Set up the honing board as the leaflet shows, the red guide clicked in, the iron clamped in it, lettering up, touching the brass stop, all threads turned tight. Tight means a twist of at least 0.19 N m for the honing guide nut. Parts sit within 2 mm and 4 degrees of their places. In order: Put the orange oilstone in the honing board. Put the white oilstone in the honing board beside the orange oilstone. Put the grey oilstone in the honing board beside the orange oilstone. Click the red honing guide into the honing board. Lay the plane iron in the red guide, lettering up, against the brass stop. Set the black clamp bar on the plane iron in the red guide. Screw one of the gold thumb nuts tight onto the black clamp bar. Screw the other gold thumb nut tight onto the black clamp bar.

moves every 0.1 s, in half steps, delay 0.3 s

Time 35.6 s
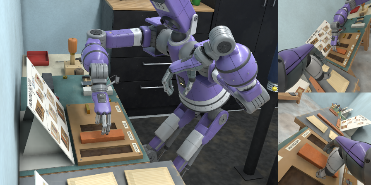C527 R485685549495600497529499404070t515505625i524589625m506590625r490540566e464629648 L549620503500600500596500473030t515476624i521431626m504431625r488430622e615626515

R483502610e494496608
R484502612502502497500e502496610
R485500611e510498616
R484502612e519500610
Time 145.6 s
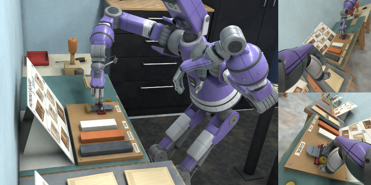C527 R476691606500600501512501401033t515523624i523570625m506570625r490540566e481618699 L558620507500600500595500470030t515476624i521431626m504431625r488430622e625626516

R500502500500394500500
R500500500500386500500e484516397
R501502498500382500500
R501500498502384501500e498504387
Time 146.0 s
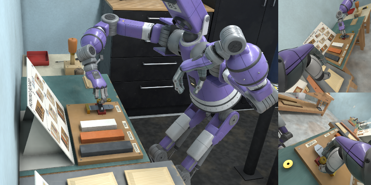C527 R476690606500600500575500434033t515523624i523570625m506570625r490540566e477626687 L558620507500600500595500470030t515476624i521431626m504431625r488430622e625626516

R500500500502386501500e506492392
R499500502503386502500
R497500501502384504500e516488414
R498502499502386504500
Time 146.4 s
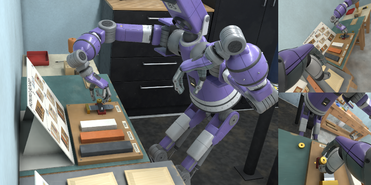C527 R476691605501600499600499509033t515523624i523570625m506570625r490540566e477628666 L558620507500600500595500470030t515476624i521431626m504431625r488430622e625626516

R497500501501382503500e516478445
R499500502501390503500
R497498501502426504500
R498500499503468502500
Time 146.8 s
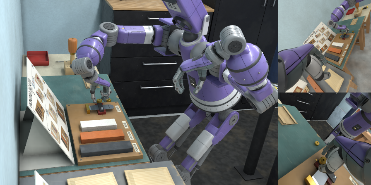C527 R476691605501600499570500572033t515523624i523570625m506570625r490540566e479627654 L558620507500600500595500470030t515476624i521431626m504431625r488430622e625626516

R497500501502494501500
hold
Rt500501500i500499500m501499500
Rt500507500i500493500m501494500
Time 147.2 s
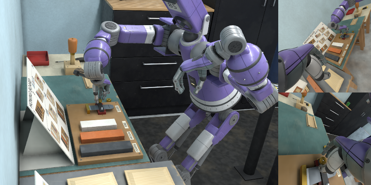C527 R476691605501600501533499594033t515523624i523570625m506570625r490540566e481624649 L558620507500600500595500470030t515476624i521431626m504431625r488430622e625626516

R500502500t500511500i500489500m500489500
Rt500506500i500495500m500496500
Rt501506498i500499499r500500499
Rt502517494i499495498m500495497r500500497
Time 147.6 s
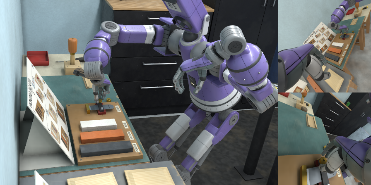C527 R476691605500600500533500594021t515528624i524564625m506564625r490540566e481624649 L558620507500600500595500470030t515476624i521431626m504431625r488430622e625626516

Rt503528489i498489496m499489495
Rt503528489i498488496m499488495r500500497
Rt503529488i498486495m499486494r500500497
hold
R502502501r500500497
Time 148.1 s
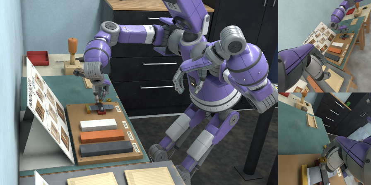C527 R476691605500600500533500594017t515531623i523562625m506563624r490541563e481624649 L558620506500600500595500470030t515476624i521431626m504431625r488430622e625626516

hold
R502504501500504500500r500501497
R501504503500538500500
R501504503500580500500e494510520
R501504503500606500500r500501498
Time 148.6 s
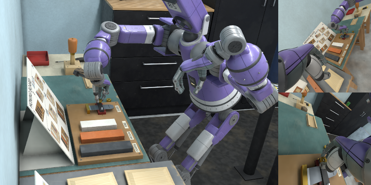C527 R476691605500600500533500594016t515531623i524561624m505562624r490541559e481624649 L558620507500600500595500470030t515476624i521431626m504431625r488430622e625626516

R502502501500612500500
R502502501500614500500e484514566
R500504500498614499500e485504579
R500502500498612499500
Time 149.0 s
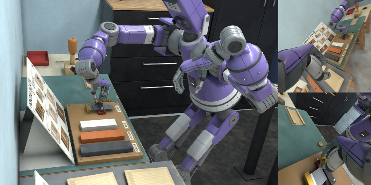C527 R476691605499600500578500563015t515531623i524561624m505562624r490542556e479627655 L558620507500600500595500470030t515476624i521431626m504431625r488430622e625626516

R500502500498614499500e493496599
R500502500500612500500
R500502500500610500500
R500502500498600499500e511486587
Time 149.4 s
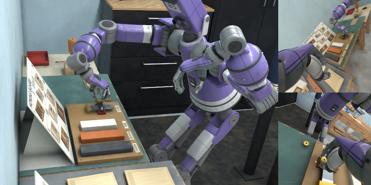C527 R476691606500600501600500500015t515531623i524561624m505562624r490542556e477627667 L558620507500600500595500470030t515476624i521431626m504431625r488430622e625626516

R498502499497590501500
R498502499497582501500
R498502499498576499500e513474548
R498502499500570500500
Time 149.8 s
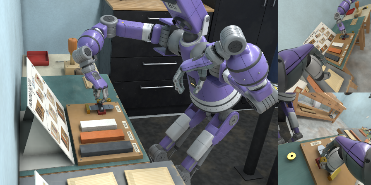C527 R476691606500600501568501427015t515531623i524562624m505562624r490542556e478624690 L558620507500600500595500470030t515476624i521431626m504431625r488430622e625626516

R498502499500566500500
R500502500500564500500e508486520
R498502499500562500500e505502521
R497504501500560500500t501528488r500501500
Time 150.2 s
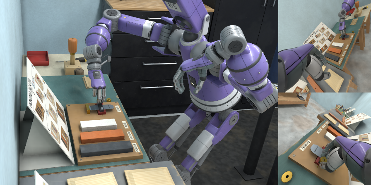C527 R476691606500600501522501402015t515531623i524562624m505562624r490542556e481617697 L558620507500600500595500470030t515476624i521431626m504431625r488430622e625626516

R497502501500556500500
R497502501502556501500
R497502501502556501500
R497502501500556500500
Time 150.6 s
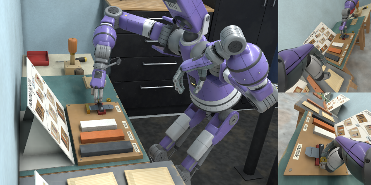C527 R476691606500600500484500401015t515531623i524562624m505562624r490543556e481618700 L558620507500600500595500470030t515476624i521431626m504431625r488430622e625626516

R497502501500554500500e493506478
R497502501500552500500
R497502501502550501500
R497502501502550501500
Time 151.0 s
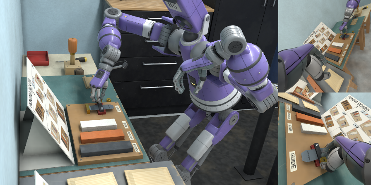C527 R476691605500600500449501414015t514531623i524561624m505562624r490543556e481620698 L558620507500600500595500470030t515476624i521431626m504431625r488430622e625626516

R496502502502550501500e489498459
R496502502500552500500
R496502502500552500500
R496502502503550499500
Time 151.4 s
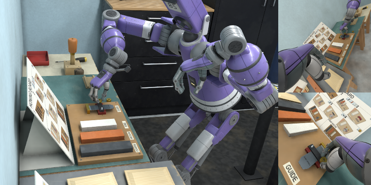C527 R476691605500600500419500441015t514531623i524561624m505562624r490543556e478621690 L558620507500600500595500470030t515476624i521431626m504431625r488430622e625626516

R496502502503550499500e495500448
R498502503503552499500t505529488
R498502503502552501500e498494446
R498502503502552501500
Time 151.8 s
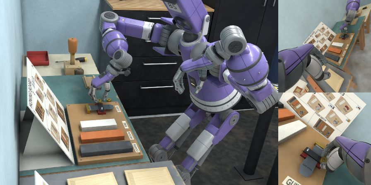C527 R476691605500600499405500468015t513531623i524561624m505562624r490543556e477622683 L558620507500600500595500470030t515476624i521431626m504431625r488430622e625626516

R498502503503552499500e500496454
R498502503501552498500
R498502503501552498500
R498502506503550499500t509529488e503502463
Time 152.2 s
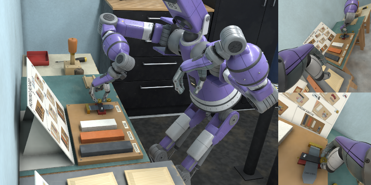C527 R476691605499600499400499508015t512531623i524560624m505563624r490543556e477621670 L558620506500600500595500470030t515476624i521431626m504431625r488430622e625626516

R498502506503548499500e506488460 Le493504500
R500502507503534499500
R499502504501516498500t511529488
hold
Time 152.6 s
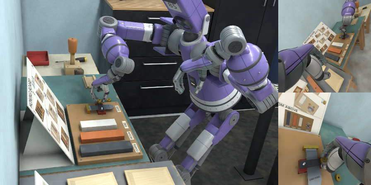C527 R476691605500600500409500541015t510531623i524560624m505563624r490543556e478621662 L558620506500600500595500470030t515476624i521431626m504431625r488430622e625626516

hold
R499502504501492498500t509524491i497491496m500489495
R499502504501482498500t503510498i499496499m500496499
R499502504501480498500t499500500i501500500m500501500e500486510
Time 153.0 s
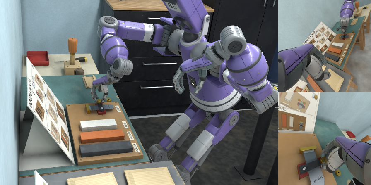C527 R476691605500600499414500551015t510531623i524560624m505562624r490543556e478621660 L558620507500600500595500470030t515476624i521431626m504431625r488430622e624626516

R499502504503484499500t499499500i501501500
R501502503501490498500t499500499i500502500m500502500
Rt499499499i500502500m500503500
Rt500496499i500505500m500506500r500499501
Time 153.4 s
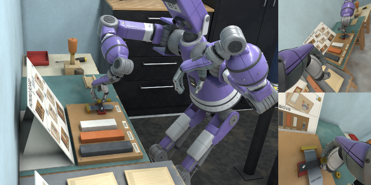C527 R476691605500600500409500542018t511528624i525561624m505563624r490543556e478619662 L558620507500600500595500470030t515476624i521431626m504431625r488430622e625626516

Rt503495501i499506501m500505501r500498505
Rt504496501i499506501m501504501r500497506
R500496500t503497501i499506501m501504501r500498506
R500480500t502498500i500505500r500499505
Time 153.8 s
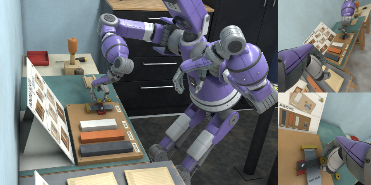C527 R476691606500600500408500539024t510526623i525564624m505567624r490543556e478619663 L558620507500600500595500470030t515476624i521431626m504431625r488430622e625626516

R502464501500496500500m500503500r500500504
R502462504500482500500t501499500
R503470507500468500500
R503480507500462500500
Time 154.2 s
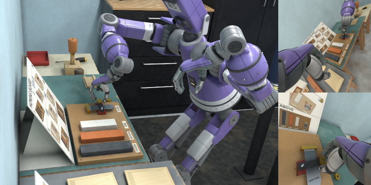C527 R476689605500600500408500538036t514521624i524572625m506572625r490540564e478617664 L558620507500600500595500470030t515476624i521431626m504431625r488430622e625626516

R503484507500460500500
R504488508500458500500
R505490511500458500500e503490548
R505490511500460500500e506490545
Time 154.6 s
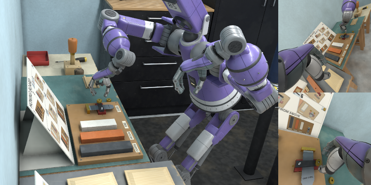C527 R476683606500600500402500521038t515521624i524573625m506574625r490540566e478614669 L558620507500600500595500470030t515476624i521431626m504431625r488430622e625626516

R505492511500460500500e506494548
R505494511500460500500
R505496513500458500500
R505498513500458500500
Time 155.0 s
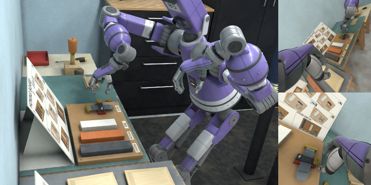C527 R477681608500600500400500492038t515520624i524573625m506574625r490540566e478612679 L558620507500600500595500470030t515476624i521431626m504431625r488430622e624626516

R507500515498458499500
R507500515499460497500
R507500515500460500500e516502555
R505500513500460500500
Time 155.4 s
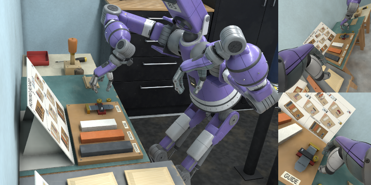C527 R479680611499600501408500460038t515520624i524573625m506574625r490540566e480614693 L558620507500600500595500470030t515476624i521431626m504431625r488430622e625626516

R507500515500460500500
R506500516499460497500
R504500515498458499500
R505500513500460500500
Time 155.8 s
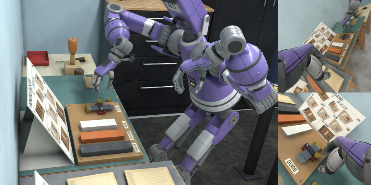C527 R480680614500600500424500435038t515520624i524573625m506574625r490540566e484615704 L558620507500600500595500470030t515476624i521431626m504431625r488430622e624627516

R507500515500460500500
R507500515500460500500
R504500515500458500500e517502529
R505500513500458500500e514500522
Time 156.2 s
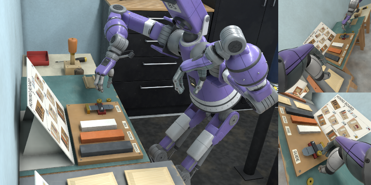C527 R481680617500600500445500416038t515520624i524573625m506574625r490540566e487618712 L558620507500600500595500470030t515476624i521431626m504431625r488430622e624626516

R505500513500458500500e512500518
R507502515501458498500
R505502513501458498500
R505506511500458500500
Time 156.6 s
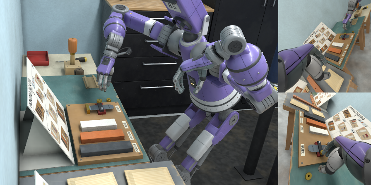C527 R482680620500600500472500404038t515520624i524573625m506574625r490540566e490618717 L558620507500600500595500470030t515476624i521431626m504431625r488430622e624626516

R505508511500460500500
R503510509500458500500
R503510509500458500500
R503512507500458500500
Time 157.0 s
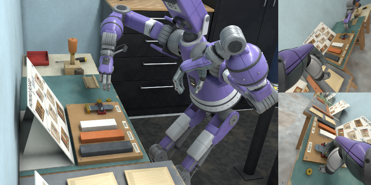C527 R484681622500600500501500400038t515520624i524573625m506574625r490540566e491620719 L558620507500600500595500470030t515476624i521431626m504431625r488430622e624626516

R503512507500458500500
R503514507500458500500
R503514507500458500500e488500479
R501516506500458500500
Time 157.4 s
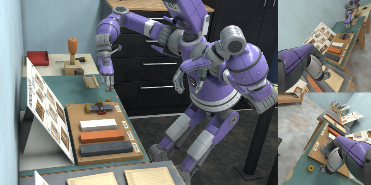C527 R484683624500600500529500404038t515520624i524573625m506574625r490540566e489621717 L558620507500600500595500470030t515476624i521431626m504431625r488430622e624626516

R502514504500460500500
R502516504500460500500
R501516506500458500500
R503516507500458500500
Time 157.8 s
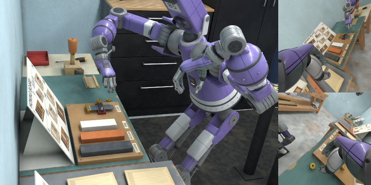C527 R485686625500600500556500417038t515520624i524573625m506574625r490540566e487622712 L558620507500600500595500470030t515476624i521431626m504431625r488430622e624626516

R503514507500458500500
R504514505502458501500e485498468
R502516504502460501500e484498463
R501516506500460500500e487500467
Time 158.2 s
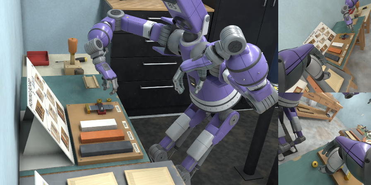C527 R485689626500600500578499437038t515520624i524573625m506574625r490540566e484624707 L558620507500600500595500470030t515476624i521431626m504431625r488430622e624626516

R503518507501460498500
R502520504500466500500
R501524503502476501500
R501518503502486501500
